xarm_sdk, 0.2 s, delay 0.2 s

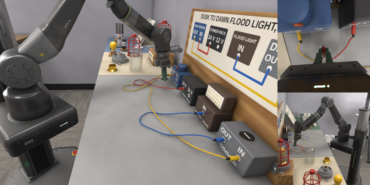R 331 574 834, 14 13 -98, 69 -73 0, 10. Base. Camera 705 -166 1178, -52 71 -48, 79 62 5
arm.set_servo_cartesian([330.7, 573.7, 834.5, 179.9, -11.0, 43.5])
arm.set_gripper_position(79)
base.move(0.0, 0.0, 0.0)

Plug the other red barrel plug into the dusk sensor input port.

arm.set_servo_cartesian([351.7, 601.7, 826.1, 179.9, -11.2, 44.6])
arm.set_gripper_position(3)
